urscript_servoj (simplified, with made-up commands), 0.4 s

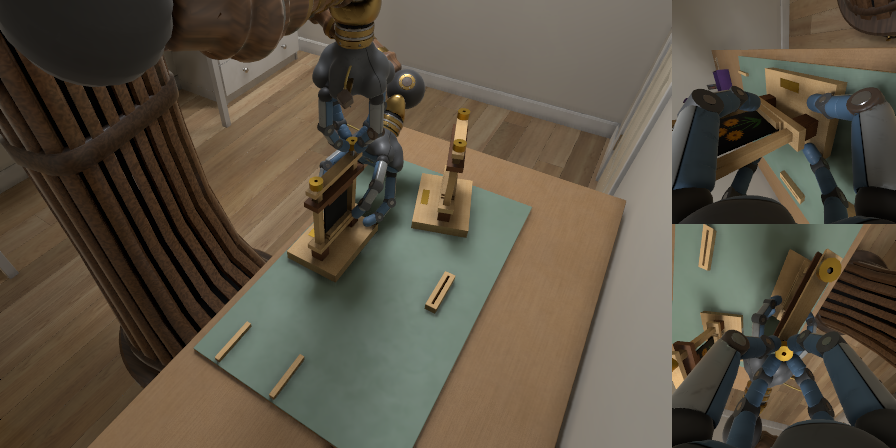R joints 24 57 -110 105 53 -82 -60, 469 50 249, 0 0 -100, -87 50 0, 19, tips 0 -19 178, 19 0 179, 0 19 178, -19 0 178. L joints 76 21 -104 69 83 -69 -61, 461 46 77, -14 -80 -58, -62 53 -58, 89, tips 0 54 179, 54 0 178, 0 -54 179, -54 0 179. Torso joints 692. Base. Camera 714 -577 720, -29 64 -72, 92 40 -2
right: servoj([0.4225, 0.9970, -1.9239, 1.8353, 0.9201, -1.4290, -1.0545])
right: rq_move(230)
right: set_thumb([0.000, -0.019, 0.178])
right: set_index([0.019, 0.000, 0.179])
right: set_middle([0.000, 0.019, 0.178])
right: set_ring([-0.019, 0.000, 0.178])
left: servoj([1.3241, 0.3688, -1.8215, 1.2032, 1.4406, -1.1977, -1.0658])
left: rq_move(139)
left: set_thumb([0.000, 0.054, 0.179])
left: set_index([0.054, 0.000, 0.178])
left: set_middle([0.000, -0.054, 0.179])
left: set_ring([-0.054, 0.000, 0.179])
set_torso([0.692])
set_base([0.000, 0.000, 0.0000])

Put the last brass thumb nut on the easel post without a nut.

right: servoj([0.4102, 0.9922, -1.9280, 1.8185, 0.9122, -1.4299, -1.0529])
right: rq_move(249)
right: set_thumb([0.000, -0.010, 0.173])
right: set_index([0.005, -0.001, 0.172])
right: set_middle([0.000, 0.006, 0.171])
right: set_ring([-0.005, -0.001, 0.171])
left: servoj([1.3023, 0.3626, -1.7987, 1.1747, 1.4479, -1.1963, -1.0816])
left: rq_move(129)
left: set_thumb([0.000, 0.062, 0.180])
left: set_index([0.055, 0.000, 0.178])
left: set_middle([0.000, -0.055, 0.179])
left: set_ring([-0.085, 0.006, 0.181])
set_base([0.000, 0.000, -0.0002])
